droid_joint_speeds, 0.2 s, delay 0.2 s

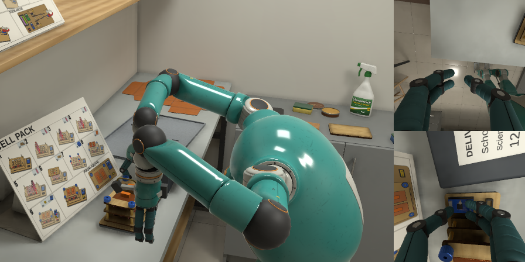R joints 125 47 -81 108 95 -86 -77, 460 -18 49, 12 -2 -99, -96 24 -12, 20, tips 0 -19 144, 12 19 146, -12 19 146. L joints 114 115 -62 119 -63 103 -58, 361 392 171, 0 0 -100, -8 -100 0, 17, tips 0 18 145, 12 -17 146, -12 -17 147. Torso joints 380. Base. Camera 229 1321 858, 3 -91 -41, -100 -6 6

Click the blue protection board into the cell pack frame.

[-0.03, -0.01, -0.02, 0.01, -0.04, 0.02, 0.01, 0.80, 0.000, 0.000, 0.000, 0.000, 0.000, 0.000, 0.000, 0.000, 0.000, 0.00, 0.00, 0.00, 0.00, 0.00, 0.00, 0.00, 0.86, 0.000, 0.000, 0.000, 0.000, 0.000, 0.000, 0.000, 0.000, 0.000, 0.000, 0.000, 0.000, 0.00]
